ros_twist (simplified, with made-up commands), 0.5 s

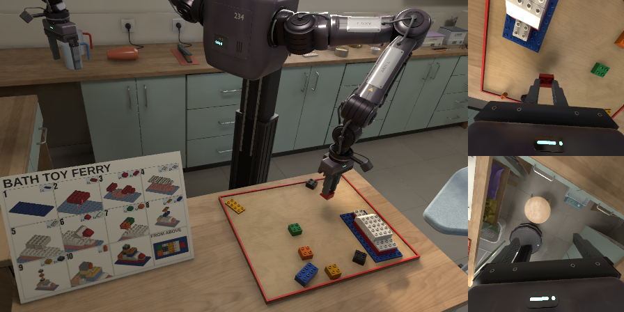R 512 -369 362, 0 0 -100, 0 -100 0, 110. L 182 476 101, 0 0 -100, 96 -29 0, 24. Base. Camera 1053 685 779, -68 -46 -57, -60 79 8

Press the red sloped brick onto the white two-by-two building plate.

right_twist: {linear: {x: 0.000, y: 0.001, z: 0.000}, angular: {x: 0.00, y: 0.00, z: 0.00}}
right_gripper: {position: 0.110}
left_twist: {linear: {x: -0.057, y: 0.199, z: 0.003}, angular: {x: 0.00, y: 0.00, z: -0.57}}
left_gripper: {position: 0.018}
cmd_vel: {linear: {x: 0.000, y: 0.000}, angular: {z: 0.000}}
